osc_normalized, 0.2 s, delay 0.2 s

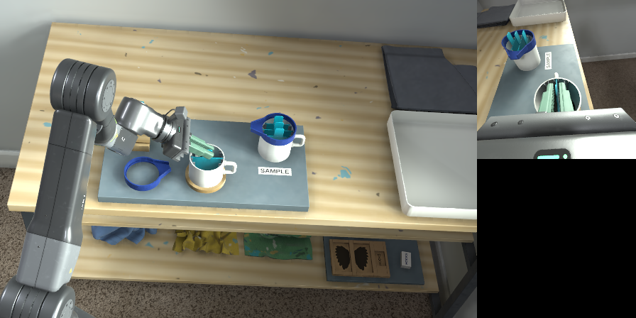R 658 -46 137, 39 -73 -56, -88 -47 0, 9. Base. Camera -317 -524 1512, 57 23 -79, 47 -88 9

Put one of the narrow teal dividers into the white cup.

[-0.019, 0.172, 0.113, -0.007, 0.001, 0.000, 0.68, 0.000, 0.000, 0.000]
